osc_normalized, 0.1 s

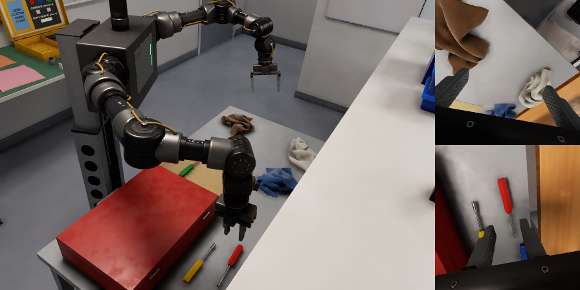R 556 -552 141, 6 -3 -100, 93 -36 7, 37. L 633 276 202, 17 -26 -95, 99 0 17, 110. Base. Camera 532 -1192 941, -6 80 -60, 99 12 7

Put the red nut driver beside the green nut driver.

[-0.006, 0.003, -0.015, 0.000, 0.000, 0.000, 0.34, 0.003, 0.000, -0.013, 0.000, 0.000, 0.000, -1.00, 0.000, 0.000, 0.000]
